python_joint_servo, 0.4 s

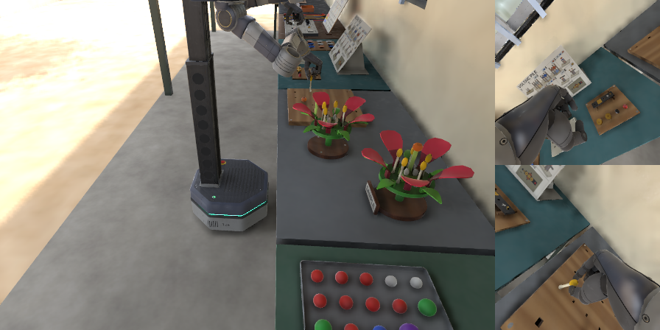R joints 24 61 -94 103 27 -77 67, 458 5 941, 0 -1 -100, 97 26 0, 3, tips 15 32 125, 16 57 126, 7 44 74, -10 40 66, -21 39 59. L joints -17 101 83 123 -67 -100 -103, 370 371 1111, -1 0 -100, -100 0 1, 11, tips 17 -28 107, 17 -65 108, 6 -43 74, -10 -40 66, -21 -39 59. Torso joints 649. Base. Camera 272 -1591 1519, -8 81 -58, 100 9 -2
right.servo_j([0.418, 1.067, -1.645, 1.798, 0.471, -1.351, 1.177])
right.gripper.move(0.003)
right.move_thumb(0.015, 0.032, 0.125)
right.move_index(0.016, 0.057, 0.126)
right.move_middle(0.007, 0.044, 0.074)
right.move_ring(-0.010, 0.040, 0.066)
right.move_little(-0.021, 0.039, 0.059)
left.servo_j([-0.304, 1.761, 1.444, 2.141, -1.175, -1.739, -1.794])
left.gripper.move(0.011)
left.move_thumb(0.017, -0.028, 0.107)
left.move_index(0.017, -0.065, 0.108)
left.move_middle(0.006, -0.043, 0.074)
left.move_ring(-0.010, -0.040, 0.066)
left.move_little(-0.021, -0.039, 0.059)
torso.move(0.649)
base.move(0.000, 0.000, 0.000)

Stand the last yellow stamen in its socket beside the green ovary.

right.servo_j([0.413, 1.082, -1.621, 1.812, 0.492, -1.375, 1.169])
right.gripper.move(0.000)
right.move_thumb(0.016, 0.045, 0.120)
right.move_index(0.018, 0.045, 0.121)
right.move_middle(0.007, 0.044, 0.069)
right.move_ring(-0.010, 0.040, 0.061)
right.move_little(-0.020, 0.040, 0.056)
left.move_index(0.018, -0.065, 0.108)
